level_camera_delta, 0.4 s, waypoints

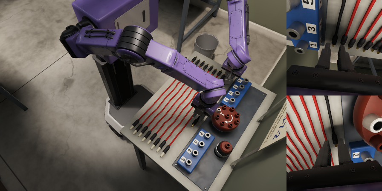R 219 806 359, -6 100 -7, 77 0 -64, 21. L 412 802 584, 22 94 26, -76 0 65, 21. Base. Camera 867, -4 86 51, 100 4 0

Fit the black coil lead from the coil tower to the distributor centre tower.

R495548493500501500500 L509549508500499500500 B500500500
